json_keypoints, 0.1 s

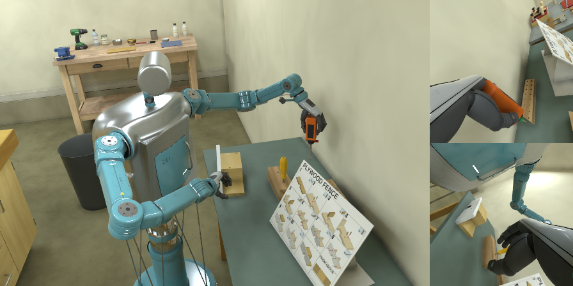R 357 31 182, 24 52 -82, -36 83 43, 40, tips 15 20 125, 21 74 125, 4 75 125. L 557 435 297, 3 -3 -100, -100 8 -3, 35, tips 26 -22 124, 22 -73 126, 2 -69 124. Base. Camera 1019 -995 1055, -49 73 -47, 85 52 -8
{"right": {"points": [327.6, -31.6, 280.4, 367.6, 6.5, 169.7, 346.3, 56.2, 195.3], "thumb": [15.3, 19.6, 124.5], "index": [20.9, 74.3, 125.2], "middle": [3.9, 74.6, 125.0]}, "left": {"points": [553.5, 439.4, 417.3, 529.7, 437.4, 296.5, 584.3, 433.0, 298.3], "thumb": [26.4, -21.5, 124.1], "index": [22.1, -73.2, 125.8], "middle": [2.4, -69.4, 124.4]}, "base": [0.0, 0.0, 0.000]}

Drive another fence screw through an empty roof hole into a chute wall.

{"right": {"points": [326.0, -31.5, 280.8, 366.3, 6.5, 170.2, 345.0, 56.3, 195.8], "thumb": [15.0, 19.9, 124.1], "index": [21.2, 74.5, 124.8], "middle": [4.0, 73.9, 125.1]}, "left": {"points": [551.7, 439.6, 419.0, 535.6, 437.0, 298.5, 575.2, 433.8, 299.8], "thumb": [26.7, -43.5, 118.1], "index": [21.1, -57.7, 122.5], "middle": [2.7, -64.7, 123.1]}, "base": [4.3, -8.5, 0.012]}
